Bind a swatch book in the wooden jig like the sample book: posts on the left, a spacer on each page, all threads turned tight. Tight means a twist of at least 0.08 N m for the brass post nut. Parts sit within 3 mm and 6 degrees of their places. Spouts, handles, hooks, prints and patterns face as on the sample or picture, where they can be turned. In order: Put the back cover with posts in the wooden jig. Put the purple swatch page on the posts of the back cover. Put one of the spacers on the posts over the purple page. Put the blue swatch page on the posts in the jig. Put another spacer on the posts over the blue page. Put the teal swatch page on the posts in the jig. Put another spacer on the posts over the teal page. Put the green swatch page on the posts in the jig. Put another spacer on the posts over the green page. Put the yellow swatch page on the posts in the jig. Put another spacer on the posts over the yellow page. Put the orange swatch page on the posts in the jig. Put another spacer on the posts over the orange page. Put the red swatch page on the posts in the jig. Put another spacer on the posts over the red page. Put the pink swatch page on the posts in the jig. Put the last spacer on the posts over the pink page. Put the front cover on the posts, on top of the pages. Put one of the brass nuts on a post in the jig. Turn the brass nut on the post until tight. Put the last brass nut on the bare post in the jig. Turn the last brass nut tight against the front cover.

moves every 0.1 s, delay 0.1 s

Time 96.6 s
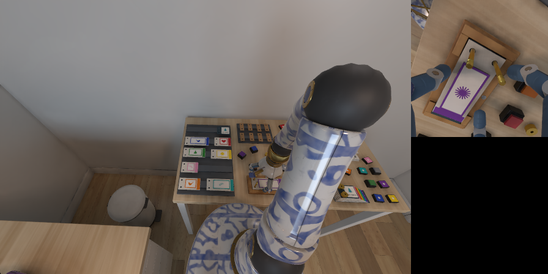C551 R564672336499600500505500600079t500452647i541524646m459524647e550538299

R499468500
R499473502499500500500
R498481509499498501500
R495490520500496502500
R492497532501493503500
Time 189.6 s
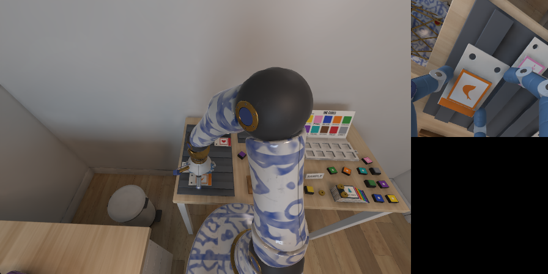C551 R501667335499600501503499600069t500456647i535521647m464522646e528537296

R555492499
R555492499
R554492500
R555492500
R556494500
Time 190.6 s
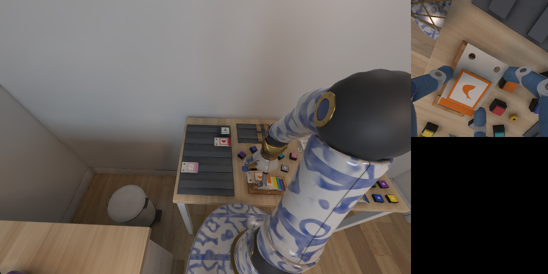C551 R559661335499600500505500600069t500455647i536521647m464521647e548533288

R516509501
R506511501
R501507500
R500502500
hold
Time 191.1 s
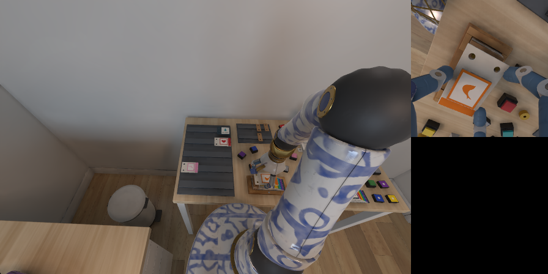C551 R564665335500600500505500600069t500455647i536521647m464521647e551535292

hold
R501501502499501500500
R502503502
R501504502
R500505500
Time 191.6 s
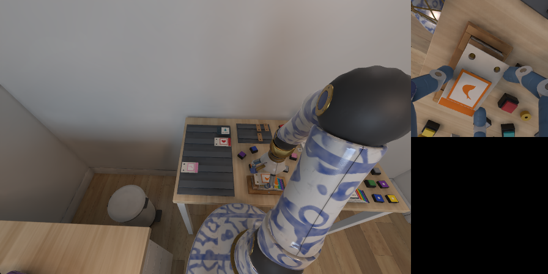C551 R564667336500600499506501600069t500455647i536521647m464521647e551535294

R500508500
R500510500
R500511500
R500511499
R500507500
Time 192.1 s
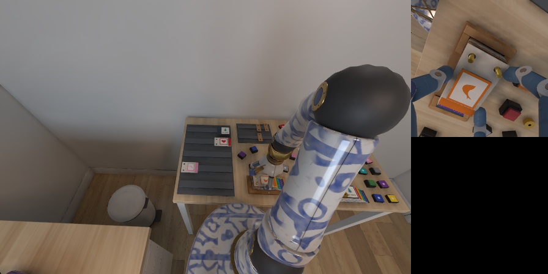C551 R564672336500600499506501600069t500455647i536521647m464521647e553538299

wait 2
Rt500506499i499496499m501495499
Rt500502500i500499500m500498500
Rt500499500i501500500m499500500
Rt500499500i501501500m499501500
Rt500499500i502501500m498501500
Rt500498500i503501500m498501500
Rt500497500i504502500m497502500
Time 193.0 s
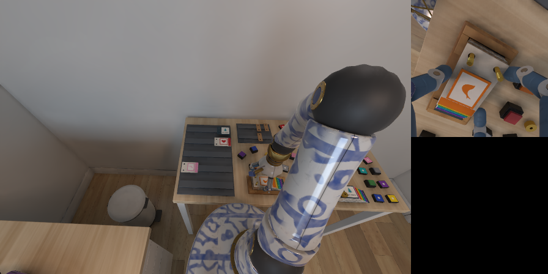C551 R564673336500600499506501600074t500453647i538522647m462523647e553538299

hold
Rt500499500i503502500m497501500
Rt500501500
R500498500
R500493500
R500487500m499500500
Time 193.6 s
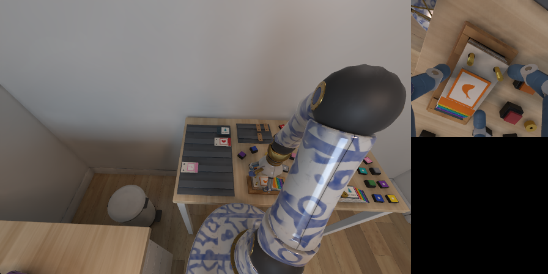C551 R564672336500600499506501600080t500451647i541524647m459524647e553537298

R500478500
R500473501
R500477505
R501484512500499501500
R503493524500496502500
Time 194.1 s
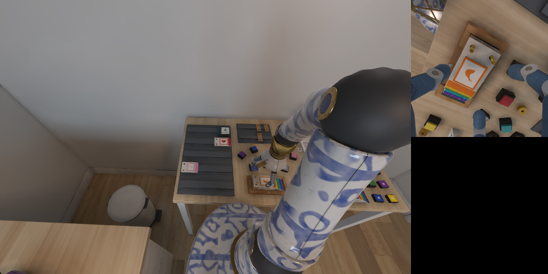C551 R564660338500600500505500600080t500451647i542524647m459524647e550534290

R504499535501493503500
R505503545501491505500
R505505551502489505500
R505505553503488505500
R505505553503489505500
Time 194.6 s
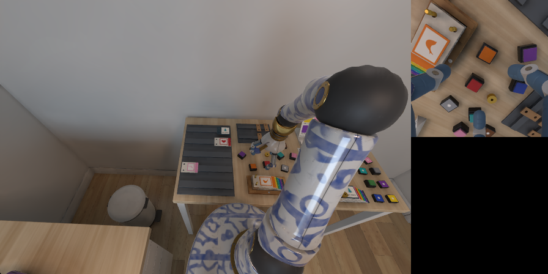C551 R566661360492600500489499599080t500451647i542524647m459524647e557542305

R506505553503489505500
R506505554503489505500
R505506554503489505500
R504506553503489505500
R505506553503489505500
